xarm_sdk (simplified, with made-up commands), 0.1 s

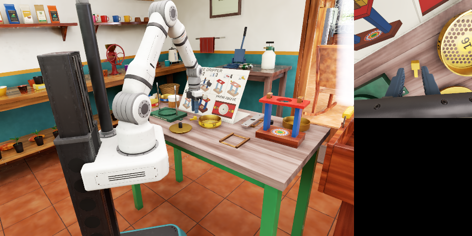R 379 388 57, -1 0 -100, 20 -98 -1, 30. Base. Camera 127 -784 477, 11 93 -36, 99 -15 -6
arm.set_servo_cartesian([378.7, 387.6, 57.2, -179.7, 0.6, 11.5])
arm.set_gripper_position(234)
base.move(0.0, 0.0, 0.0)

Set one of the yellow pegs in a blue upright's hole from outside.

arm.set_servo_cartesian([379.3, 384.9, 33.4, -179.7, 0.6, 11.5])
